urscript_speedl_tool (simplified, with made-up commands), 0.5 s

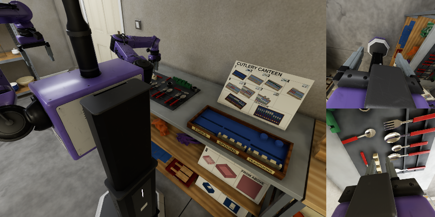R -55 514 1206, 0 100 -1, -65 -1 -76, 30. L -619 304 788, 0 100 0, 67 0 74, 94. Base. Camera 1486, 2 60 80, 100 -3 0

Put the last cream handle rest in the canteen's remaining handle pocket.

right: speedl(in_tool([-0.113, -0.034, 0.088, 0.00, 0.00, 0.00]), a=5)
right: rq_move(174)
left: speedl(in_tool([0.000, 0.000, 0.000, 0.00, 0.00, 0.00]), a=5)
left: rq_move(0)
set_base([0.000, 0.000, 0.000])
